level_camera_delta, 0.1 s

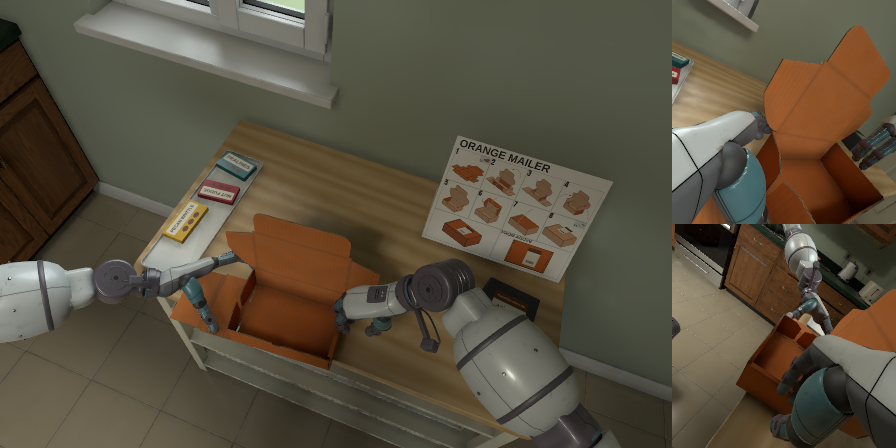R 104 908 363, -1 100 0, -97 -1 25, 28, tips 22 38 153, 30 88 156, 5 83 158. L -169 946 431, 78 44 -44, -47 -4 -88, 119, tips -12 7 146, 27 -160 130, 6 -161 131. Base. Camera 1823, 5 82 57, 100 -6 0

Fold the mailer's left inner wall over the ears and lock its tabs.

R498480498500500500493t500500500i500491498m501495497 L477497498509510511500t500499500i500500500m500500500 B500500500
